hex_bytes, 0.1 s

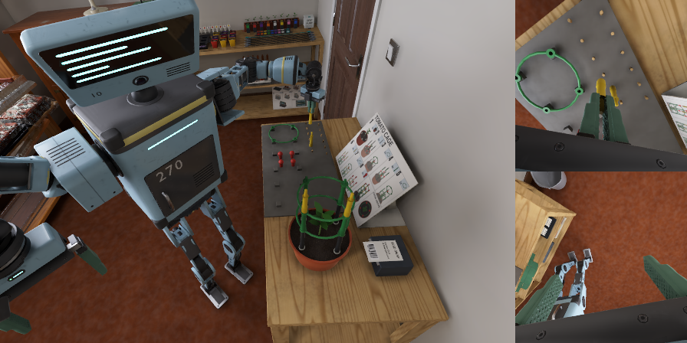R -348 414 153, 2 100 -2, -70 0 -72, 110. L 207 779 1162, 0 100 1, 72 0 -70, 7. Base. Camera 973, -6 72 69, 100 9 0

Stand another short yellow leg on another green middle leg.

8008008008008008000007528AC75E800800800FFF800800800
